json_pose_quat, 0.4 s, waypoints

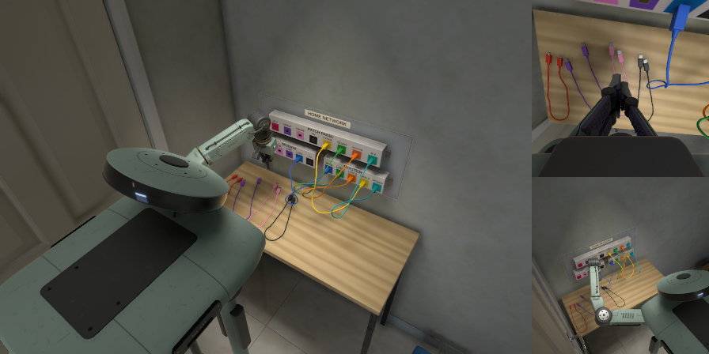R 747 215 205, 20 1 -98, 11 -99 2, 0. Base. Camera -167 -499 1123, 59 48 -65, 59 -81 -6
{"arm": {"position": [0.747, 0.215, 0.205], "rotation": [0.002, 0.993, 0.055, 0.101], "gripper": 0.000}, "base": [0.000, 0.000, 0.000]}

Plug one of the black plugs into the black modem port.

{"arm": {"position": [0.753, 0.217, 0.103], "rotation": [-0.006, 0.992, 0.067, 0.103]}}
